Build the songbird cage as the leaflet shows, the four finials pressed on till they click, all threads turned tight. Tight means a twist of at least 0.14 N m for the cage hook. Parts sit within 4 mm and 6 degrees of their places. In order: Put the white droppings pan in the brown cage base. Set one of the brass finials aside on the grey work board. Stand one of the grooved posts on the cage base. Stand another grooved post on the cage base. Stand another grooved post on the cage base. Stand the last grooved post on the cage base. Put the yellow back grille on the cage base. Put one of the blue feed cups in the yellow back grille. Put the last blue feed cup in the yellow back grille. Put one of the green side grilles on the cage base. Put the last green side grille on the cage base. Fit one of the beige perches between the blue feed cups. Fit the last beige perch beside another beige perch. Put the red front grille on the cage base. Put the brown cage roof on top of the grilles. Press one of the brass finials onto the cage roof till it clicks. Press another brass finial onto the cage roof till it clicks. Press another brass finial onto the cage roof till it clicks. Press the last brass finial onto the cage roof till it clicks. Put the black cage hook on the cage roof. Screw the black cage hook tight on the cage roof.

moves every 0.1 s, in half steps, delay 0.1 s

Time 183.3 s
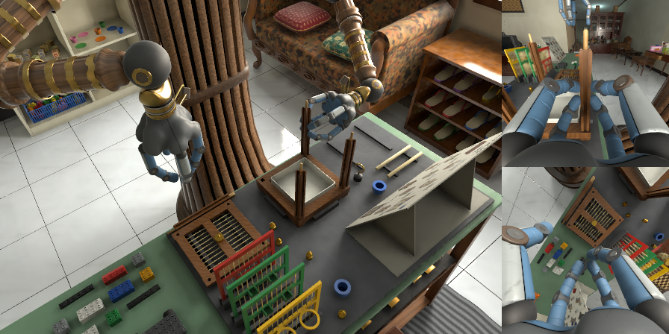C547 R449657394500600500550500414087t500411679i517500679m500517679r483500679e346594410 L533700475418502443458430557028t500524677i522498677m502477677r478502678e571645603

R494510511500482498500 Lt500501500i501500500m499498500r498499500
R491516514502474498500 Lt500502500i502501500m499498500r498499500
R488522518503464496500 Lt500502500m499498500r497499500
R487528522503456496500 Lt500505500i506501500m499495500r493499500
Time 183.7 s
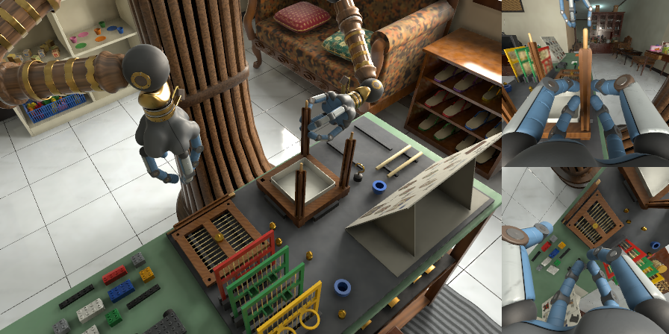C547 R448660396501600501562500421087t500411679i517500679m500517679r483500679e345594412 L533700475418502442458430557032t500526678i525498678m502475677r476503678e571645604

R485530523503452496500 L501498504t500506501i508502500m498493501r491498501
R485530521503452496500e486486509 L505498505r493498501
R485530523503452496500 L514498511t500502501i504501501
R485530523503452496500 L525496517500502498500
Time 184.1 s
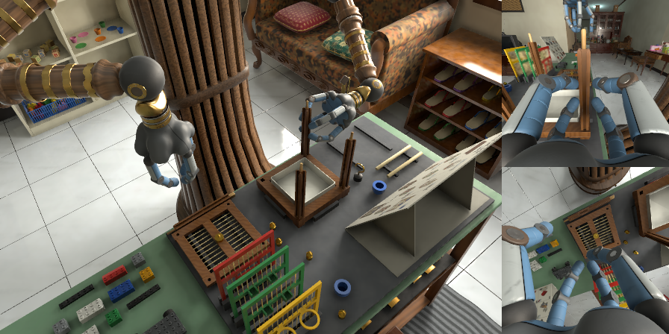C547 R445667401503600504585500448087t500411679i517500679m500517679r483500679e341592415 L533700476418502442458430557044t500532678i532500678m501469678r468501678e571645604

R485530523503452495500 L536490522502502490500
R485530523503452495500 L542482525504502482500
R485530523503452495500 L550470527505502475500
R485530523501452494500 L554462524507504465500e564426534
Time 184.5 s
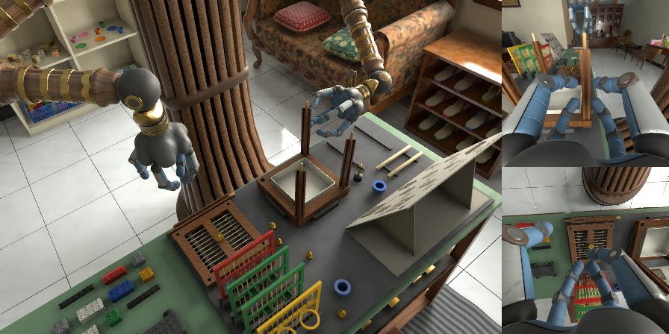C547 R442674406504600508599497483087t500411679i517500679m500517679r483500679e337590418 L540698480418509444453432557046t500533679i533500679m500468678r467500679e575640607

R485530523501452494500 L555458522509506459500e575410530
R485530523501452494500 L553454519509506455500
R485530521502452492500 L553450519510508453500
R485530521502452492500 L551450519510508453500
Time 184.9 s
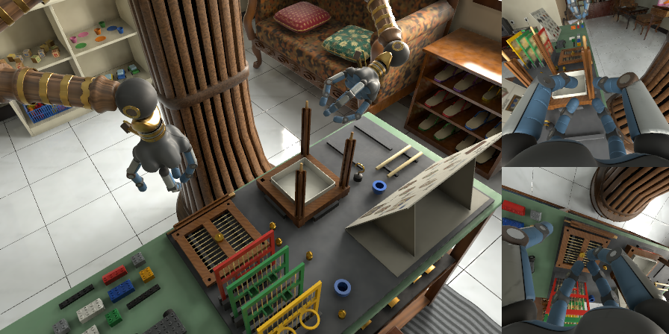C547 R439681411505599511598493521087t500411679i517500679m500517679r483500679e335588420 L553690485423537448437445555046t500533679i533500679m500468678r467500679e590621615

R485530523502452492500 L551452519511510455500
R485530523502452492500 L551452519513512456500
R483532521500452490500 L552452517513514456500
R483532521500452490500 L552452517513514458500e561370464
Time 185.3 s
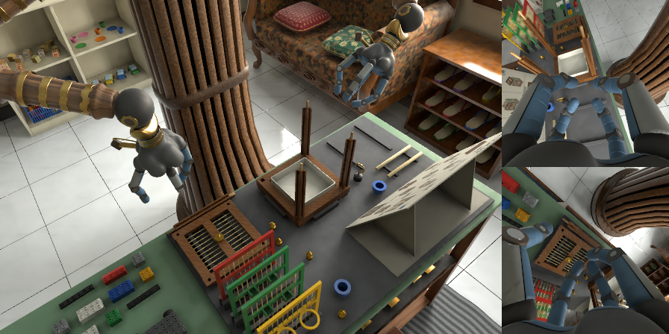C547 R435689416507599515580486559087t500411679i517500679m500517679r483500679e333584420 L567679489441570460424468557046t500533679i533500679m500468678r467500679e610588613

R483530523500454492500 L550452516515516458500e553376454
R485528521500456492500 L550452516517518459500e543384452
R488524518502462492500 L550454516517518459500e536384444
R489518514501470494500 L550456516519518459500
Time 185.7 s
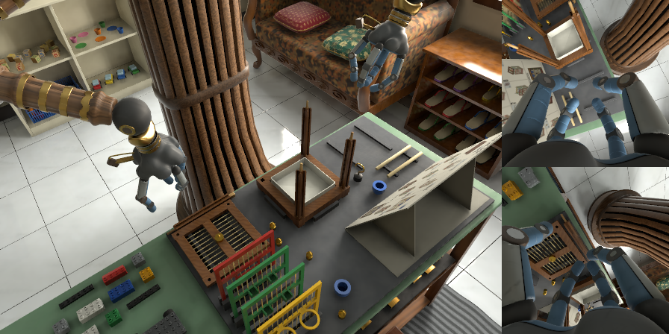C547 R433695420508598517557481580087t500411679i517500679m500517679r483500679e333582420 L578671493460588474424484563046t500533679i533500679m500468678r467500679e618567606

R492512511501480496500 L550456515520518461500
R494506507500488498500 L548458516520518463500
L540462514517516469500
L530470512515512475500
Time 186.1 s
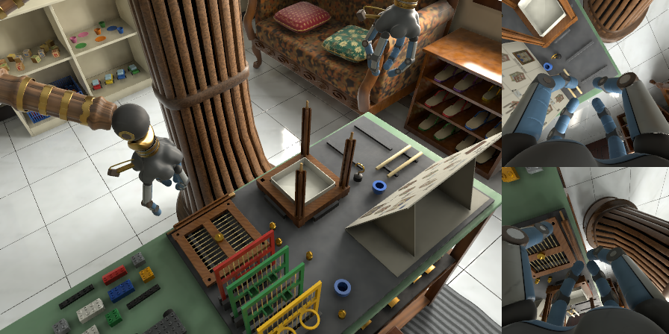C547 R431699422508598519541479589087t500411679i517500679m500517679r483500679e334581419 L590662497486599491430496572046t500533679i533500679m500468678r467500679e622544593

L521482508510508482500
L511490504506504489500
L505494505
hold
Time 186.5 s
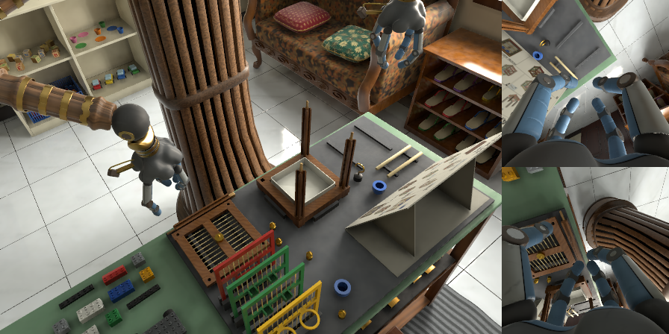C547 R431699422508598519541479589087t500411679i517500679m500517679r483500679e334581418 L596657498500600499435500576046t500533679i533500679m500468678r467500679e623536586

hold
hold
R499508504
R501520506
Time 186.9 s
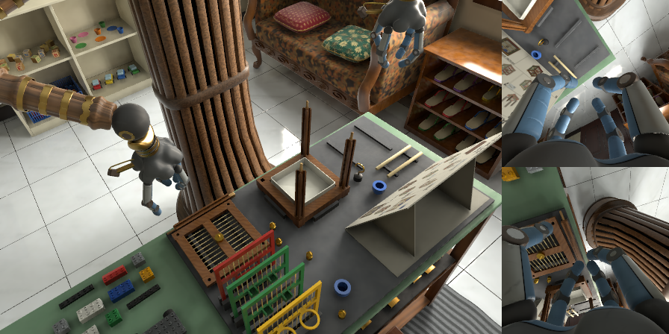C547 R431699422508598519541479589087t500411679i517500679m500517679r483500679e334581419 L596657499500600500435500576046t500533679i533500679m500468678r467500679e623535586

R504536509
R505552513
R507568516
R507578518498500500500
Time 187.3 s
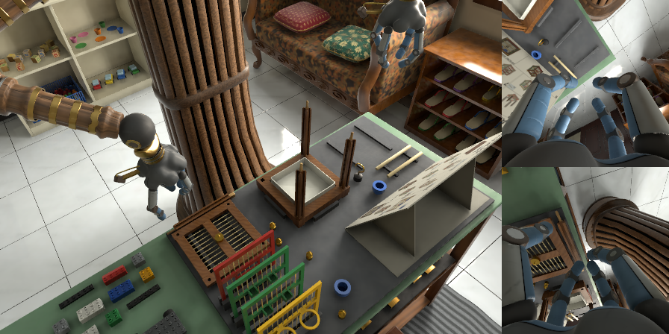C547 R432709424508598520541479589087t500411679i517500679m500517679r483500679e335587419 L596657499500600500435500576046t500533679i533500679m500468678r467500679e623536586

R507572516
R504560511
R500544508
R501528506
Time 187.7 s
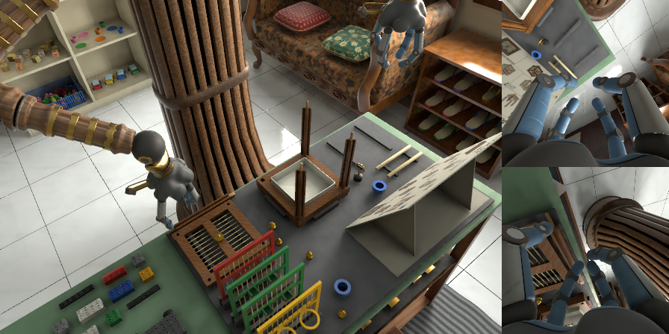C547 R434724427508598519541479589087t500411679i517500679m500517679r483500679e339599420 L596657499500600500435500576046t500533679i533500679m500468678r467500679e623536586

R500514502
R502506502
R507502506
R512500511
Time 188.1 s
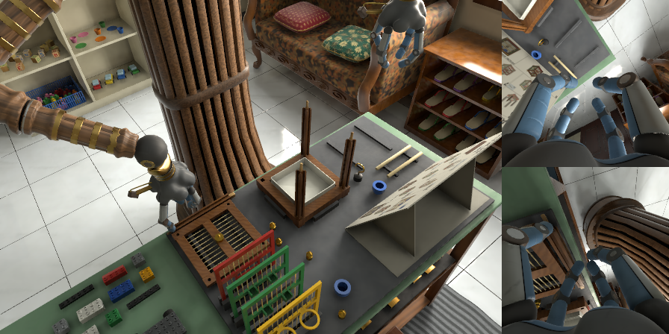C547 R434727427508598519541479589087t500410679i517500679m500517679r483500679e341602420 L596657499500600500435500576046t500533679i533500679m500468678r467500679e623536586

R521498519t500497501e512518500
R530498525t500493501e516524501
R534500525t500491500e519526498
R530500523t500491500e519524496
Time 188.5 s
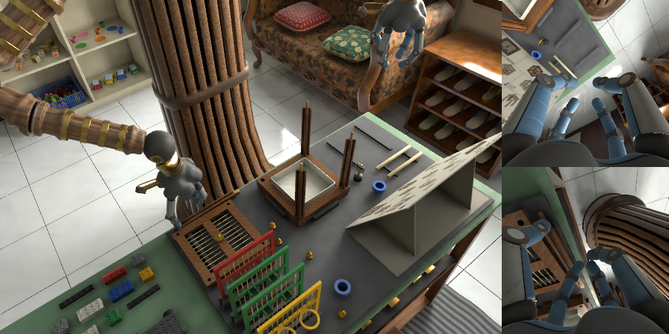C547 R439727431508598519541480589093t500404679i517500679m500517679r483500679e343605420 L596657499500600500435500576046t500533679i533500679m500468678r467500679e623535585

R525500519t500497500
R518500514t500504500
R509502508t500513500
R503500505t500518499
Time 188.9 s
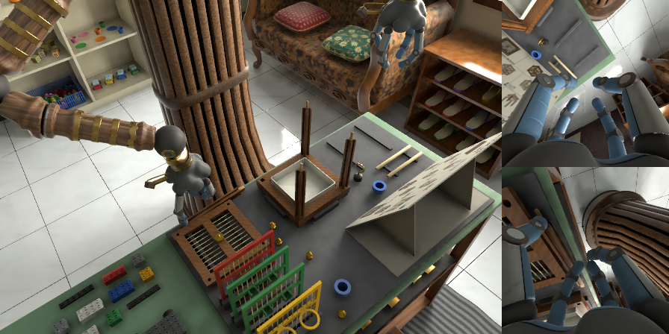C547 R444727435508598518541480589096t500401679i517500679m500517679r483500679e346609420 L596657499500600500435500576046t500533679i533500679m500468678r467500679e623535585

Rt500517498
Rt500507499
Rt500497501
Rt500493501
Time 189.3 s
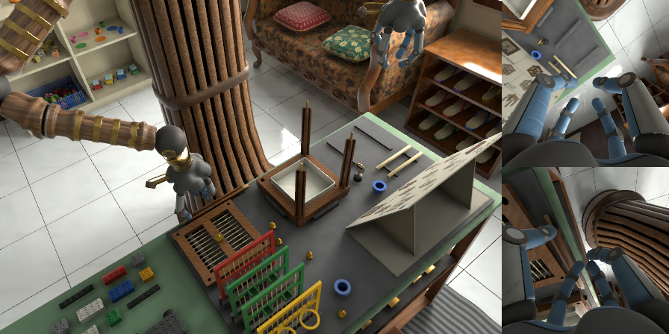C547 R445727435508598519541480589080t500418678i517500679m500517679r483500679e346610420 L596657499500600500435500576046t500533679i533500679m500468678r467500679e623535586

R503500505t500494501
R509500508t500491501
R516500513t500490500
R523500517t500489500
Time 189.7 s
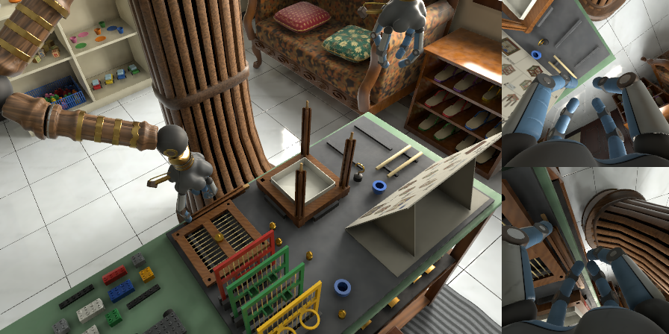C547 R446727436508598519541480589090t500407679i517500679m500517679r483500679e347610420 L596657499500600500435500576046t500533679i533500679m500468678r467500679e623535586

R527500520t500491499
R527500520t500497500
R527500520t500506501
R527500520500498498500t500515501e518524502
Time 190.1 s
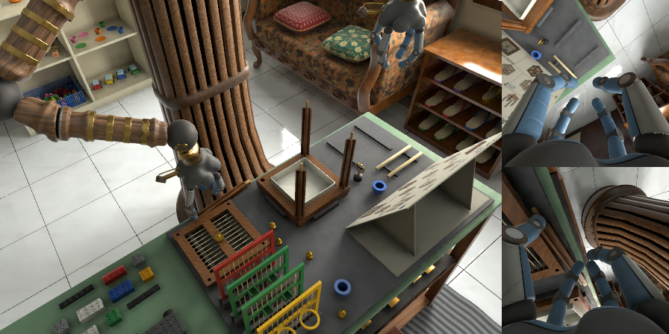C547 R452727440508598518541480589101t500397678i517500679m500517679r483500679e351614419 L596657499500600500435500576046t500533679i533500679m500468678r467500679e623535585

R527500520t500521500
R525500519t500520499
R521500517t500509499
R516500513t500497500
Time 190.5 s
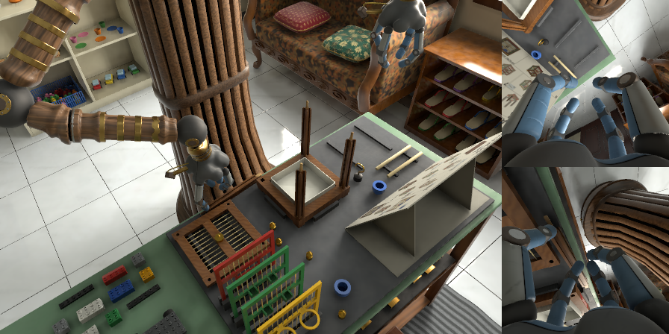C547 R458727444509598519540480589077t500420678i517500679m500517679r483500679e355619419 L596657499500600500435500576046t500533679i533500679m500468678r467500679e623535586

R507494508t500491501
R498488502t500486500
R494484499t500489500
R495482497t500497500
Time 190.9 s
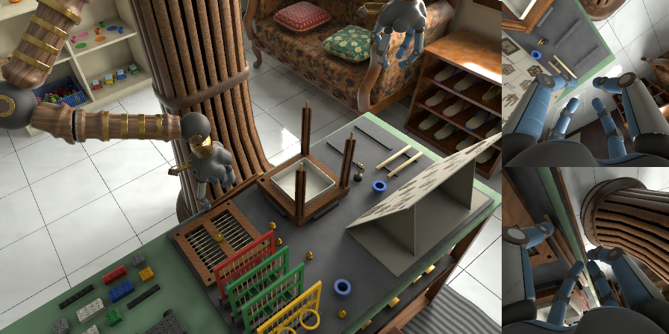C547 R459725445509598519540480589088t500409679i517500679m500517679r483500679e357620418 L596657499500600500435500576046t500533679i533500679m500468678r467500679e623535586

R495488497t500502500
R496496499t500504500
hold
R500498502
Rt500506500i506500500m500506500r494500500
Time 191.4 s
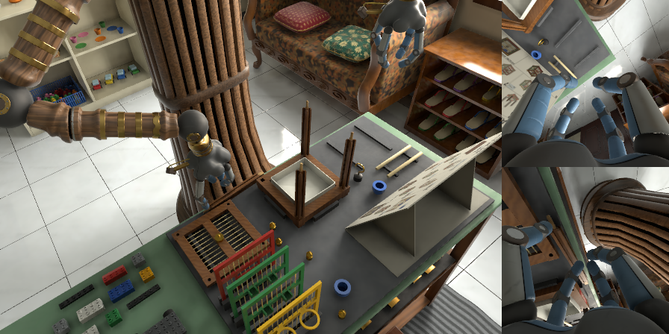C547 R459723444509598519540479589088t500410679i517500679m500517679r483500679e356619418 L596657499500600500435500576046t500533679i533500679m500468678r467500679e623535586

R500496502t500514500i514500500m500513500r487500500
R502490500500498500500t500518500i513500500
R510478502496494501500t500515500
R520466504491488502500t500512500e527502479
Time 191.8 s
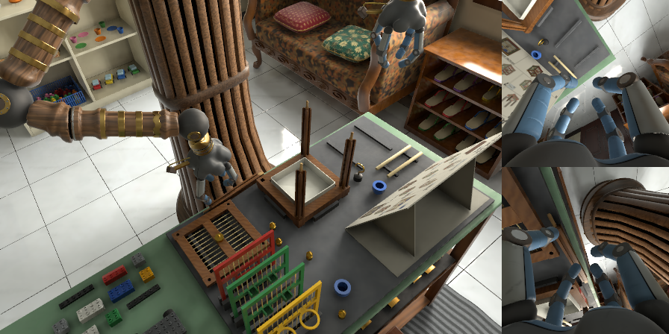C547 R459722444508598518539480590083t500426679i529500679m500528679r472500679e356618417 L596657499500600500435500576046t500533679i533500679m500468678r467500679e623535586

R534454505485480503500t500512500e548504467
R546444505483472505500t500512500e571502452
R548446506483470505500t500512500
R543454507483474505500t500512500
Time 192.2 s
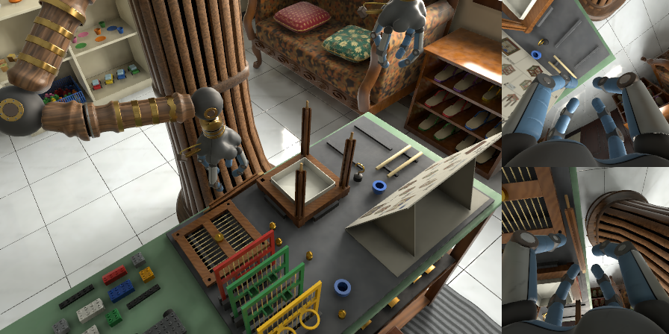C547 R468711445503600508524491597070t500441679i531500679m500530679r470500679e366618410 L596657499500600500435500576046t500533679i533500679m500468678r467500679e623535586

R531466507487482503500t500512500
R518480504491488502500t500512500
R506490501496494501500t500512500
Rt500512500
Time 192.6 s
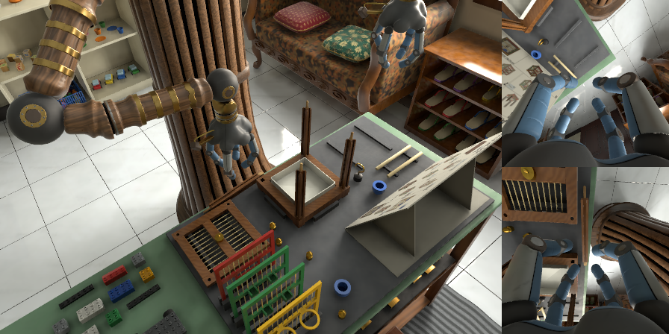C547 R474705445500600500511500599053t500458679i531500679m500530679r470500679e380618402 L596657499500600500435500576046t500533679i533500679m500468678r467500679e623535586

Rt500510500i499500500m500499500r501500500
Rt500510495i484500492m500484492r516500492
Rt500502500i500500501m500501500r499500500
Rt500505499i494500498m500495498r505500498
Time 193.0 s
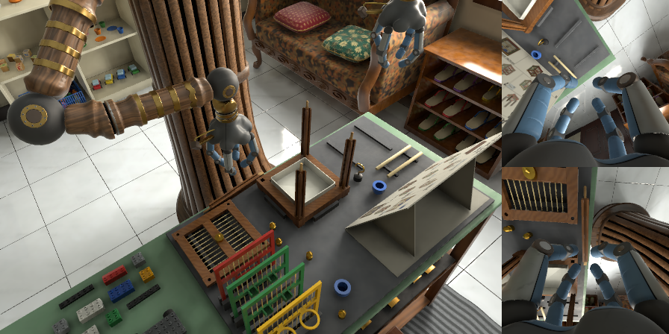C547 R474705445500600500511500599034t500469676i523500675m500523676r477500676e380618402 L596657499500600500435500576046t500533679i533500679m500468678r467500679e623535586

Rt500513495i485500492m500485492r515500492
R498500500t500500501i505500502m500505502r495500502
R496500499t500496503i510500504r490500504
hold
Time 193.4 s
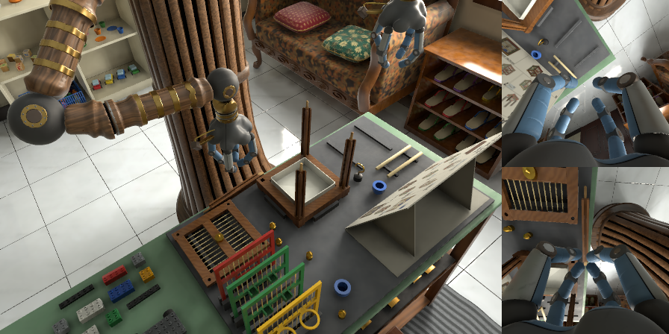C547 R474705445500600500511500599026t500474676i520500675m500520675r480500675e380618402 L596657499500600500435500576046t500533679i533500679m500468678r467500679e623535586

hold
Lt500504500i496500500m500495501r498500500
Li490500500
Li480500490
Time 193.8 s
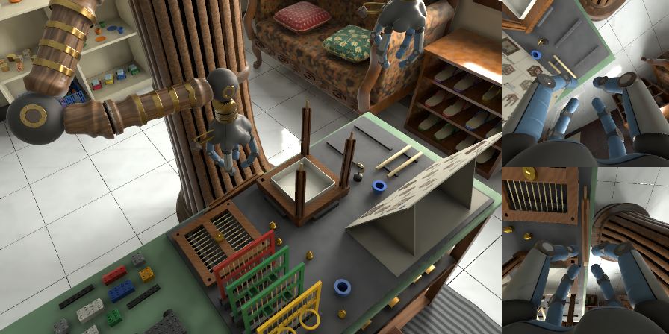C547 R474705445500600500511500599040t500470679i530500679m500530679r470500679e380618402 L596657499500600500435500576050t500535679i531500679m500466679r466500679e623535586

Li480500490
Lt500501500i480500489
Li482500487
Li483500486
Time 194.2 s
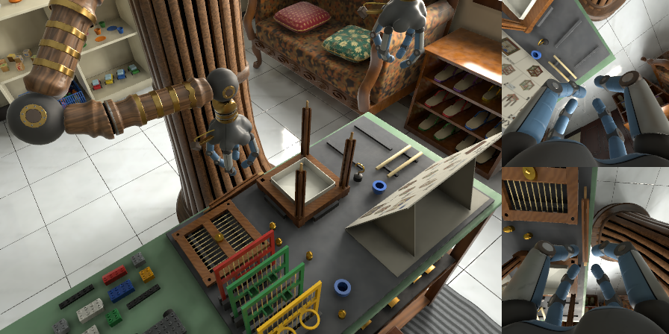C547 R474705445500600500511500599041t500469679i530500679m500530679r470500679e380618402 L596657499500600500435500576054t500537679i508500668m500463679r465500679e623535586

Li484500485
Li485500484
Li486500484
Li487500483
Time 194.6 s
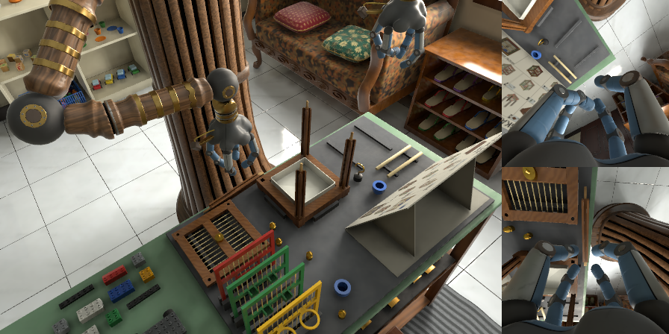C547 R474705445500600500511500599041t500469679i530500679m500530679r470500679e380618402 L596657499500600500435500576055t500537679i488500649m500463679r465500679e623535586

Li489500482
Li491500483
Li494500486
Li497500489
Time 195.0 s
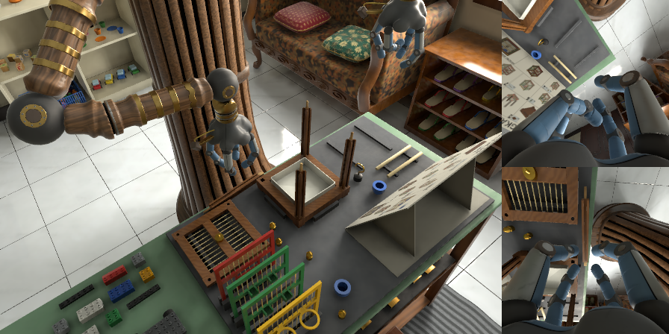C547 R474705445500600500511500599041t500469679i530500679m500530679r470500679e380618402 L596657499500600500435500576055t500537679i475500628m500463679r465500679e623535586

L496498501i499500491
Li501500492
Li501500493
hold
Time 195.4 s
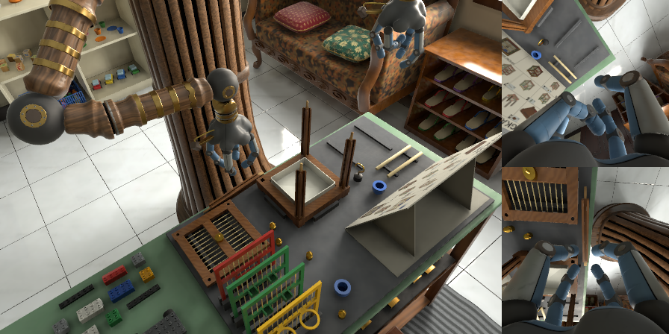C547 R474705445500600500511500599041t500469679i530500679m500530679r470500679e380618402 L596657499500600500435500576055t500537679i474500617m500463679r465500679e623535586

hold
R498508502t500498499i502500500m500503500r498500500
R498518502
R500536502t500498500i502500500m500502500
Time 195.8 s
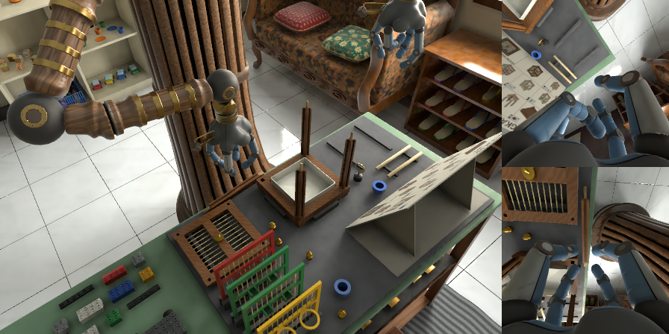C547 R474706445500600500511500599043t500469679i531500679m500531679r469500679e380618403 L596657499500600500435500576055t500537679i474500614m500463679r465500679e623535586

R500552500e504520511
R498568500e505524515
R498578502e507526518
R498574502e509524516
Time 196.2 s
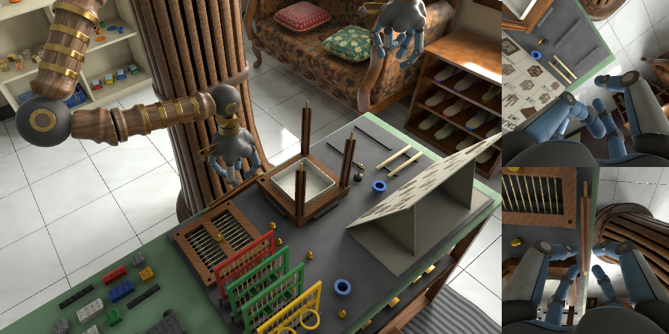C547 R474719445500600500511500599045t500467679i532500679m500532679r468500679e381622405 L596657499500600500435500576055t500537679i474500614m500463679r465500679e623535586

R498562502e507520514
R498544502e506516509
R498528500e505510507
R498514502e503506505
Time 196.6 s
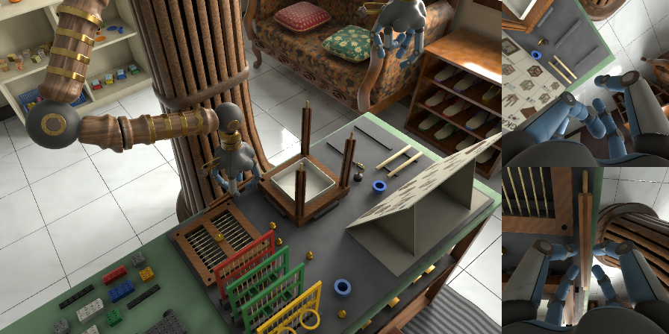C547 R474732445500600500511500599045t500467679i532500679m500532679r468500679e383627408 L596657499500600500435500576055t500537679i474500614m500463679r465500679e623535586

R498506502
hold
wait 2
Rt500505500i495500500m500495500r505500500
hold
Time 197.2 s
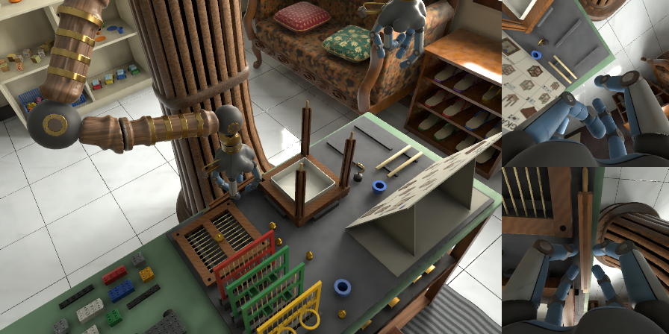C547 R474733445500600500511500599045t500467679i532500679m500532679r468500679e383628409 L596657499500600500435500576055t500537679i474500614m500463679r465500679e623535586

Rt500505500i495500500r505500500
Rt500505500i495500500m500495500r505500500
Rt500505500i495500500m500495500r505500500
Rt500501500i498500500m500495500r505500500
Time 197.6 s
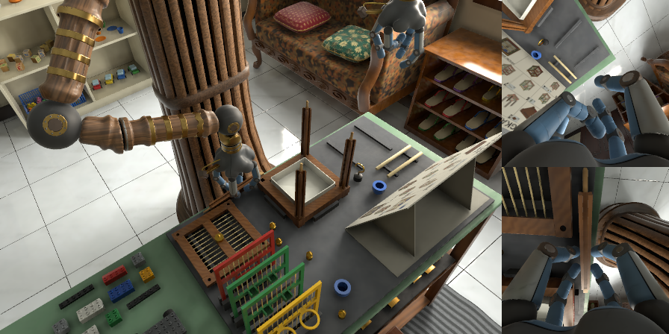C547 R474733445500600500511500599032t500474679i526500679m500526679r474500679e383628409 L596657499500600500435500576055t500537679i474500614m500463679r465500679e623535586

Rt500503498i496499498m499496498r504500498
Rt500506496i490499495m499492495r509501495
Rt500511494i485499492m499487492r513501492
Rt500510495m499487493r513502493
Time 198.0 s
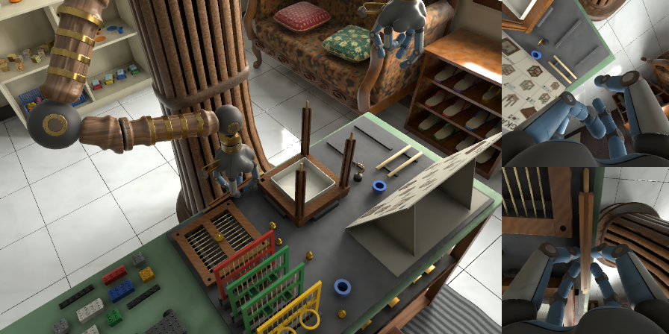C547 R474733445500600500511500599029t500476678i524501678m501524678r477499678e383628409 L596657499500600500435500576055t500537679i474500614m500463679r465500679e623535586

Ri487497493m497489494
R498494500t500507497i488494494m496490495r510505495
R498484502
R499472504500504498500i488493494
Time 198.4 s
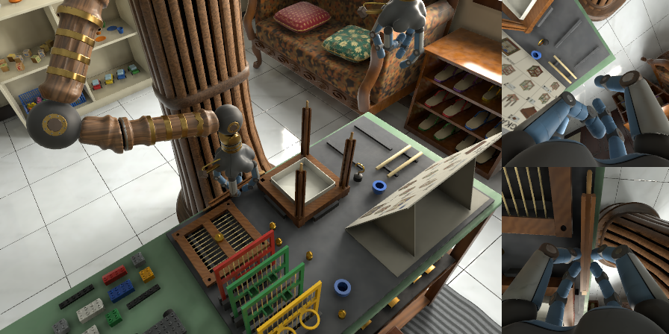C547 R474732445500600500511500599025t500477678i523503677m502522677r478498677e383628408 L596657499500600500435500576055t500537679i474500614m500463679r465500679e623535586

R501456506505512495500
R502438511508520493500t500508496i488493494m495490495r510506495
R504428511510528492500e453498521
R503430513515536489500i488492494r510507495
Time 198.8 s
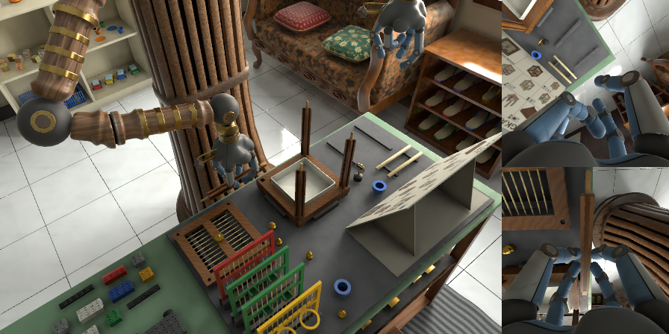C547 R475721447504600504522496597025t500477678i523503677m502522677r478498677e378625409 L596657499500600500435500576055t500537679i474500614m500463679r465500679e623535586

R504442511517542487500
R505456507521544488500
R504472501523544488500i488491494m494490496r510508495
R502486498525544489500e449516559
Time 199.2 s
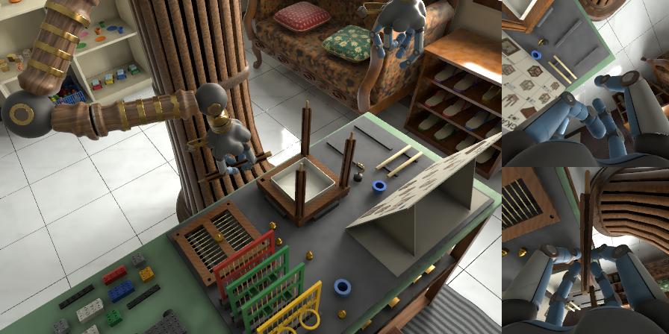C547 R476710449516598514551479584026t500477678i523502678m502522677r478498677e365627418 L596657499500600500435500576055t500537679i474500614m500463679r465500679e623535586

R502492498524544491500e452520564
R503492496524544491500
R503494496526544491500i488490494m493490495r510508495
R501494496526542491500e468498534
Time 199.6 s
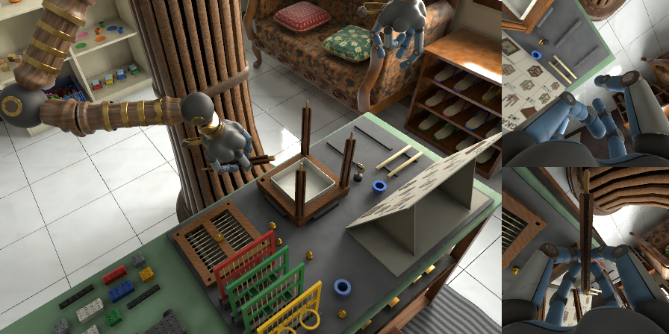C547 R478707448530592524573461556026t500477678i523502678m502523677r478498677e354630431 L596657499500600500435500576055t500537679i474500614m500463679r465500679e623535586

R501494496528540494500e473476501
R503494496531540496500e480470488 L498498500
R503494496533538497500t501508496i487490493m492490495r510509495e483484505
R503494496535538497500e483486505
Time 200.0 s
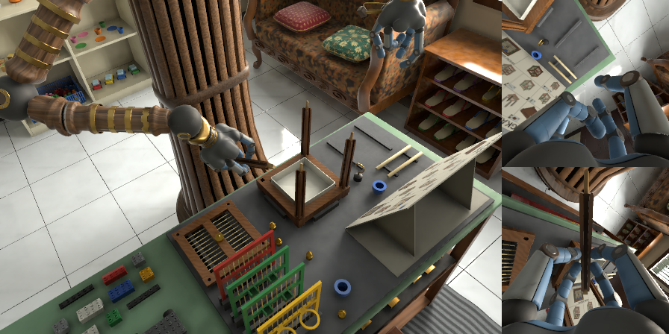C547 R479706448542584533584450521026t500477678i523502678m502523677r478498677e348627434 L596657499500600500435500576055t500537679i474500614m500463679r465500679e623535585

R500492498535536497500e486484499
R500492498535536497500e487480493
R503494496537536500500t501508496m491490495e488486498
R502494498539532500500e492498507
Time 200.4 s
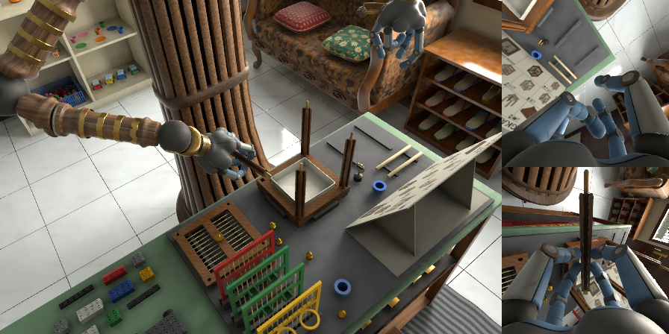C547 R481704447554573541584448482026t500477678i523502678m502523677r478499677e344623435 L596657499500600500435500576055t500537679i474500614m500463679r465500679e623535585

R502494498540530502500e496492497
R503494496540530502500e500498500
R503496496542528503500
R502496498544524503500
